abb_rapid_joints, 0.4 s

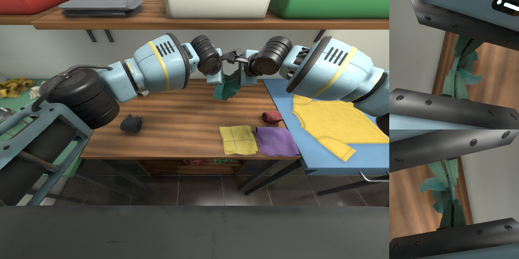R joints 115 38 -86 89 58 -56 -35, 705 -168 952, 67 21 -71, 73 0 69, 2. L joints 115 0 -86 60 63 -49 -32, 707 -114 953, 59 -43 -69, -76 0 -65, 3. Torso joints 379. Base. Head 0 54. Camera 197 0 1271, 58 0 -81, 0 -100 0
T_ROB_R: MoveAbsJ [115.1,37.8,-86.1,89.4,58.1,-55.9,-34.9], vmax, fine, tool0;
T_ROB_R: g_MoveTo 2.4;
T_ROB_L: MoveAbsJ [115.3,0.2,-86.1,59.6,62.8,-49.2,-32.5], vmax, fine, tool0;
T_ROB_L: g_MoveTo 3.0;
Set_torso [379.4];
Set_base [0.0,0.0,0.0];
Set_head [0.1,54.4];

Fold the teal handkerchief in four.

T_ROB_R: MoveAbsJ [114.6,35.9,-86.2,86.8,57.6,-55.2,-35.4], vmax, fine, tool0;
T_ROB_R: g_MoveTo 0.0;
T_ROB_L: MoveAbsJ [114.7,0.3,-85.8,57.7,63.3,-48.2,-34.6], vmax, fine, tool0;
T_ROB_L: g_MoveTo 0.0;
